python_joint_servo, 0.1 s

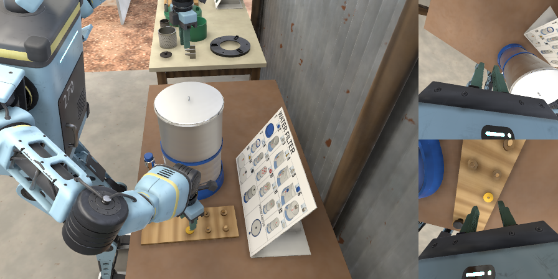R joints 84 45 -110 99 -109 61 25, 410 -249 83, -1 1 -100, 58 -81 -1, 43. L joints 125 52 -100 111 106 -92 -96, 419 246 431, -1 0 -100, 43 -90 0, 20. Torso joints 497. Base. Camera 461 -796 962, 3 72 -69, 100 -5 -1
right.servo_j([1.471, 0.786, -1.912, 1.722, -1.905, 1.063, 0.441])
right.gripper.move(0.043)
left.servo_j([2.178, 0.901, -1.749, 1.945, 1.847, -1.605, -1.667])
left.gripper.move(0.020)
torso.move(0.497)
base.move(0.000, 0.000, 0.000)

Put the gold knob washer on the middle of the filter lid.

right.servo_j([1.451, 0.773, -1.912, 1.695, -1.916, 1.045, 0.435])
left.servo_j([2.179, 0.900, -1.750, 1.950, 1.841, -1.605, -1.665])
